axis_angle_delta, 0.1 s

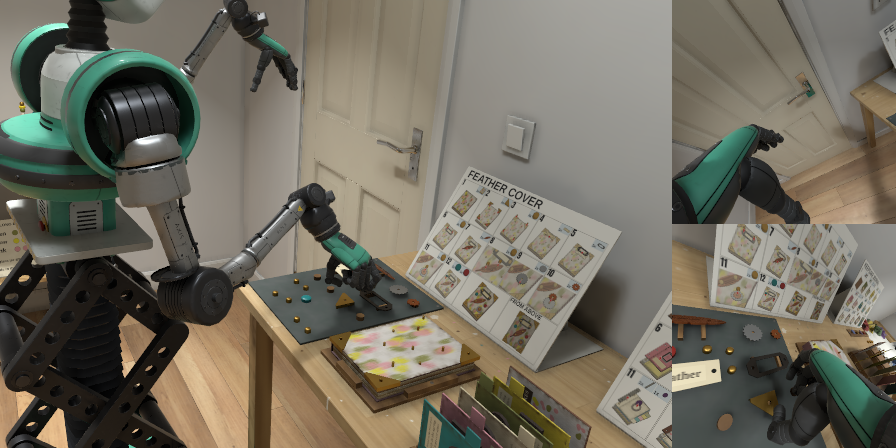R 457 -217 39, 0 1 -100, 62 -78 -1, 23, tips 17 20 107, 17 73 107, 6 43 74, -10 41 66, -22 39 59. L 537 260 382, 0 0 -100, -100 0 0, 96, tips 15 12 123, 21 -106 124, 4 -106 125, -13 -107 122, -28 -104 102. Base. Camera -260 -1100 651, 56 74 -38, 81 -58 7

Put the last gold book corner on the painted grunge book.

right position: -0.2 0.8 -1.3; rotation: 0.74 0.55 0.38 0.3; gripper: 2.4; index: 0.0 0.0 0.0; middle: 0.0 0.0 0.0; ring: 0.0 0.0 -0.1; little: 0.0 0.0 0.0
left position: 0.0 0.0 0.0
base: 0.0 0.0 0.0
